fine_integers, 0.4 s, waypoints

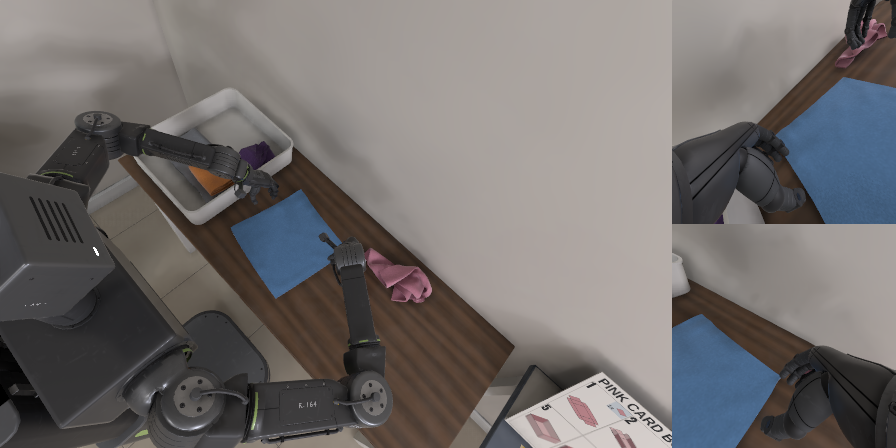R 543 -122 906, -20 31 -93, 98 1 -21, 50, tips 12 8 104, 18 71 105, 3 70 105, -11 71 102, -24 73 92. L 502 157 900, -12 -12 -99, -96 26 9, 43, tips 13 -12 104, 18 -68 105, 3 -69 105, -11 -69 103, -23 -70 92. Base. Camera 188 -304 1828, 40 24 -89, 70 -70 13
54307,-12247,90587,-19815,-19328,-1094,4958,1247,834,10403,1805,7058,10513,325,7045,10513,-1074,7077,10207,-2360,7286,9217,50221,15706,89978,18157,-23499,297,4340,1266,-1239,10424,1798,-6787,10522,324,-6892,10528,-1077,-6864,10261,-2318,-7023,9161,0,0,0

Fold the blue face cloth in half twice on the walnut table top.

54349,-12272,90594,-19821,-19333,-1095,4961,1229,818,10401,1801,7077,10513,331,6985,10519,-1069,7059,10208,-2341,7189,9219,43938,16642,87591,15663,-26666,82,3685,1265,-1772,10425,1794,-6405,10524,324,-6694,10528,-1076,-6619,10261,-2318,-6773,9162,21,-110,-2
